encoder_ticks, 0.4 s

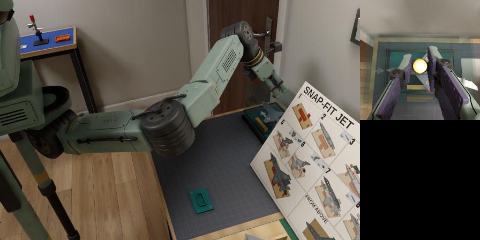R joints 51 104 -81 91 -102 75 49, 901 -50 170, 58 -6 -82, -10 -100 0, 23. Torso joints 595. Base. Camera 338 -758 715, 24 76 -60, 93 -37 -9
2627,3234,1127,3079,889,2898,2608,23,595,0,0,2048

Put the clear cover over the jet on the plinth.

2631,3222,1115,3091,876,2887,2617,13,596,0,0,2048
